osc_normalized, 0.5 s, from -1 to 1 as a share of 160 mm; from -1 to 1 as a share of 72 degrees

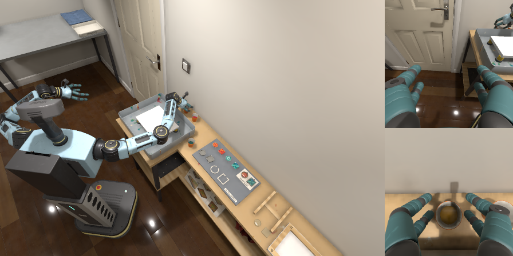R 637 -578 65, 46 -47 -75, -71 -71 0, 59, tips 19 -38 131, 19 38 131, -19 37 131, -19 -37 131. L 508 137 197, 64 -57 -52, -67 -74 0, 100, tips 19 58 131, 19 -58 131, -19 -58 131, -19 58 131. Base. Camera -420 -643 1174, 61 0 -79, 11 -99 8

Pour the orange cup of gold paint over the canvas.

[-0.004, -0.001, -0.039, 0.000, 0.000, 0.000, 0.23, 0.000, 0.053, 0.000, 0.000, -0.057, 0.000, 0.000, -0.058, 0.000, 0.000, 0.058, 0.000, 0.000, 0.000, 0.000, 0.000, 0.000, 0.000, -0.79, 0.000, 0.000, 0.000, 0.000, 0.000, 0.000, 0.000, 0.000, 0.000, 0.000, 0.000, 0.000, 0.000, 0.000, 0.000]
